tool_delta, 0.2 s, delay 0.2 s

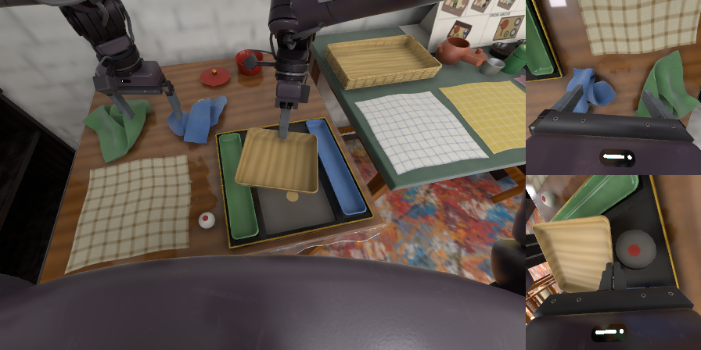R 50 389 343, -6 90 -44, 13 45 89, 2. L -265 367 384, 0 100 0, -100 0 0, 110. Base. Head 0 60. Camera 1169, 0 87 50, 100 0 0

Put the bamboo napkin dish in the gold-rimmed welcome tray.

R493467517501488475498 L500500500500500500500
